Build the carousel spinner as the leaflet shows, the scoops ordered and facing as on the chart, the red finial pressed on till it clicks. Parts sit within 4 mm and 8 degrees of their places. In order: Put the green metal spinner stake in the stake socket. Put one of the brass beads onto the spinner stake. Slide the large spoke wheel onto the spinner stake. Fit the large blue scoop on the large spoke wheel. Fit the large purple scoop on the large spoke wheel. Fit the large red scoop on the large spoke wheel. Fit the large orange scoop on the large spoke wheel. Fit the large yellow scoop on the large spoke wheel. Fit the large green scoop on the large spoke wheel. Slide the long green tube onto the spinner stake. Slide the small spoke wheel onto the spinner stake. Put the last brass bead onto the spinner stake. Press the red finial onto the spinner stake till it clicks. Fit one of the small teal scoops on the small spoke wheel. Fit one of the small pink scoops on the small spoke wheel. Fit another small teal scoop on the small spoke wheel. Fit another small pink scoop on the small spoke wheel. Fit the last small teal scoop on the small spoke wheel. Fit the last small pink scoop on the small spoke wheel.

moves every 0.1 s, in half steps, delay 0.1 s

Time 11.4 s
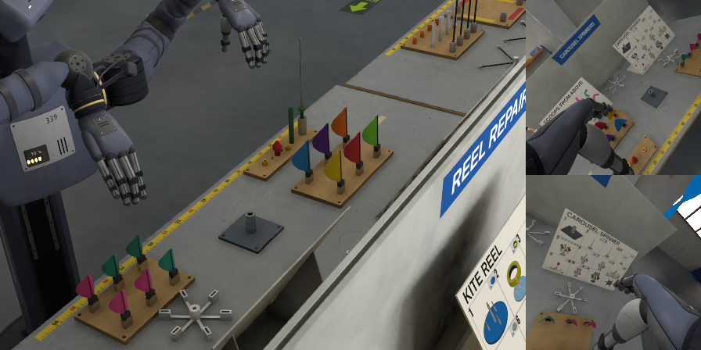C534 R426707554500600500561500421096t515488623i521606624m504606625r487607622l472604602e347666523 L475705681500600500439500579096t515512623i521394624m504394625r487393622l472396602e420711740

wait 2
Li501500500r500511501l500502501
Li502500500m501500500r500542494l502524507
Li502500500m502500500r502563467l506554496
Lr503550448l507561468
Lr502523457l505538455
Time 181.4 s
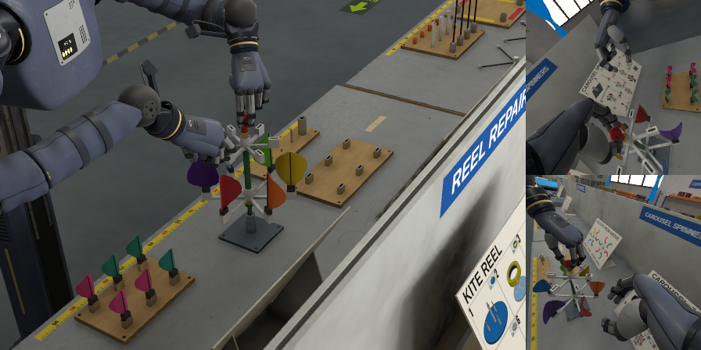C534 R463705571495591542599500512032t515523624i524571625m506571625r490540566l479539559e383672492 L479711615496600498480501598017t514470624i523438625m505438625r489457556l478458551e460693712

L500490500
hold
hold
hold
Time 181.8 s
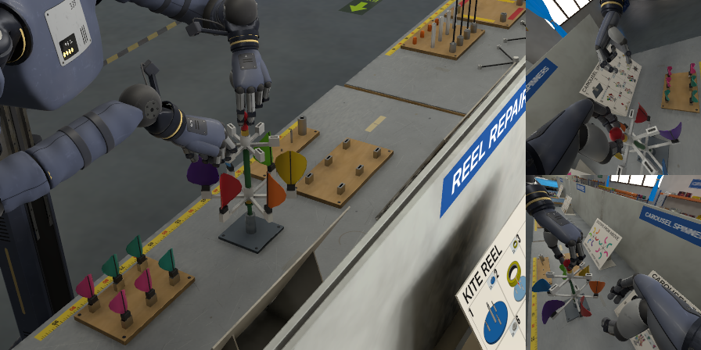C534 R463705571495591542599500512032t515523624i524571625m506571625r490540566l479539559e383672492 L479710615496600498480501598017t514470624i523438625m505438625r489457556l478458551e461692711

hold
L500500500
L500502500
L500504500
hold
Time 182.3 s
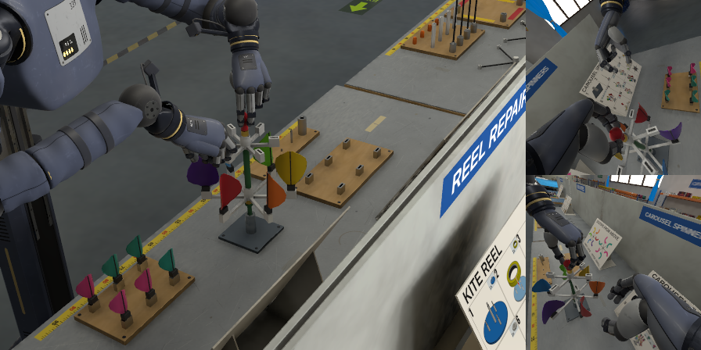C534 R463705571495591542599500512032t515523624i524571625m506571625r490540566l479539559e383672492 L479710615496600498480501598017t514470624i523438625m505438625r489457556l478458551e461692711

L498500502
hold
hold
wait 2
Lt502486496i499507498m500507497
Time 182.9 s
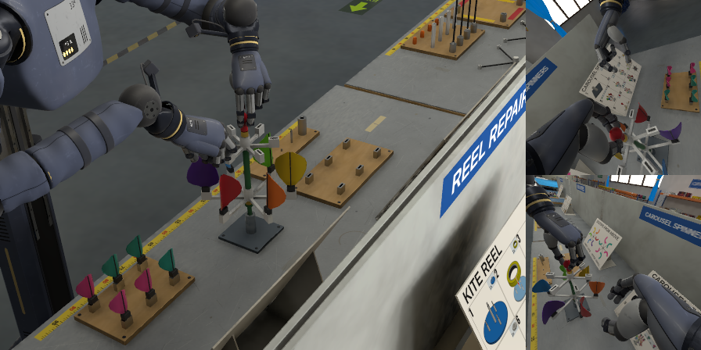C534 R463705571495591542599500512032t515523624i524571625m506571625r490540566l479539559e383672492 L479711616496600498480501598017t514470624i523438625m505438625r489457556l478458551e460693712

L500498500t500501500i500501500m500501500
Lt500501500i500498500m500499500
Lt500502500i500497500m500497500
Lt500502500i500496500m500496500
Lt500507500i500492500m500491500r500501502l500500501
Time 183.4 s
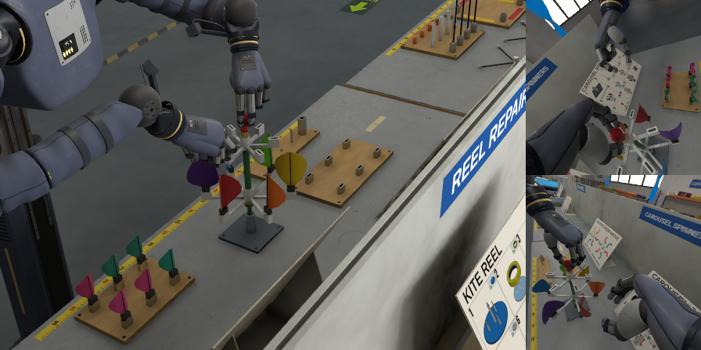C534 R463705571495591542599500512032t515523624i524571625m506571625r490540566l479539559e383672492 L479711616496600498480501598023t514473624i524436625m505436625r489457556l478458551e460693712

Li500491500m500491500r500502506l500500503
Lt501505500m501494500r500501504l500501504
Ll501502506
Lr500501505l501502504
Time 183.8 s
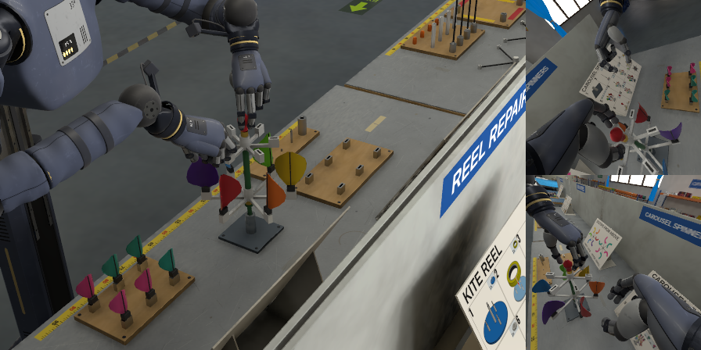C534 R463705571495591542599500512032t515523624i524571625m506571625r490540566l479539559e383672492 L479711616496600498480501598038t515480624i524426626m506427625r490459560l478459555e460692712

L500498500l501501503
L500492500r500501505
L500482500r500500502l501500501
L500472500
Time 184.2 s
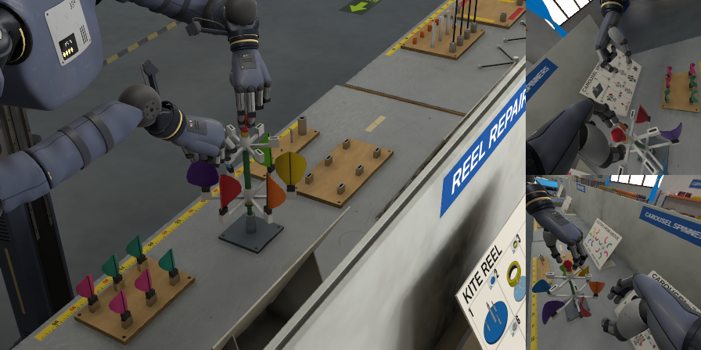C534 R463705571495591542599500512032t515523624i524571625m506571625r490540566l479539559e383672492 L479709616496600498480501598039t515480624i524426626m506427625r490460566l478461559e461692711

L500468500
L502470500l500500501
L502480500
hold
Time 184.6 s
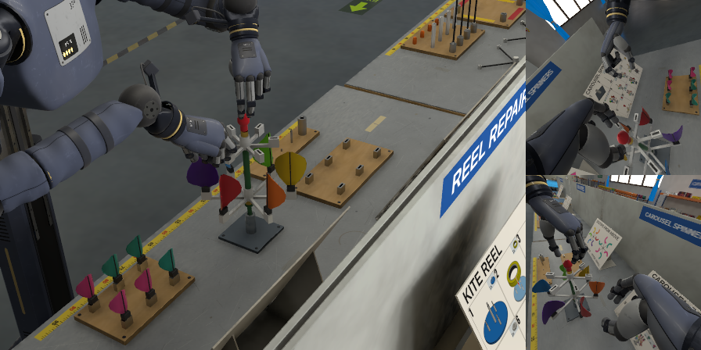C534 R463705571495591542599500512032t515523624i524571625m506571625r490540566l479539559e383672492 L480703615496600498480501598039t515480624i524426626m506427625r490460566l479461559e463690710

hold
hold
R500496500 L498496502
R500486500e500484498 L500486500e500488500
R500472500e500468498 L500472500e500472500
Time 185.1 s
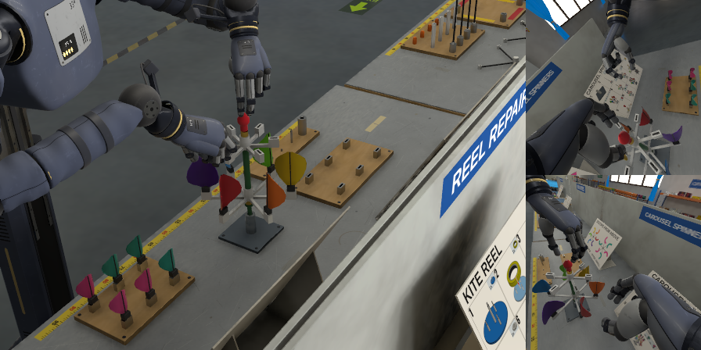C534 R463705571495591542599500512032t515523624i524571625m506571625r490540566l479539559e383672492 L479702616496600498480501598039t515480624i524426626m506427625r490460566l479461560e463689710

R500458500e500458500 L500458500e500460500
R498448500e500454500 L498448500e502454498
R498446500e500452500 L500446500e504452498
R500450500e500454500 L500452500e502454500
